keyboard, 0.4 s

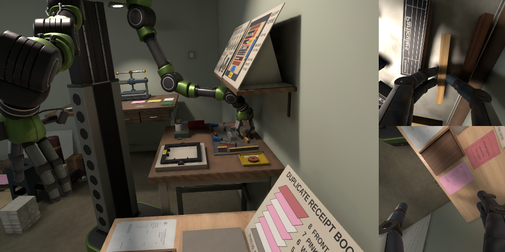R -312 220 424, 0 100 0, 86 0 -50, 126, tips 0 -75 146, 12 74 147, -12 74 147. L 261 446 1240, -5 100 -1, 99 5 15, 14, tips 0 16 146, 12 -15 147, -12 -15 147. Base. Camera 473, -2 29 96, 100 7 0

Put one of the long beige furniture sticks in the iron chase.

L> x14 thumb 0 -11 -5 index 0 8 -4 middle 0 8 -4
